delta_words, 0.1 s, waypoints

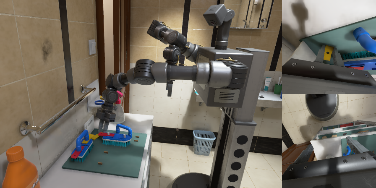R 168 321 1013, 0 100 0, -7 0 -100, 110. L -201 544 924, -20 95 -24, 77 0 -64, 26. Base. Camera 568, 1 32 95, 100 -3 0

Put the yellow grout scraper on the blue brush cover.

R near 1 L right 15 up 57 near 1 ccw 7 close 10 B500500500
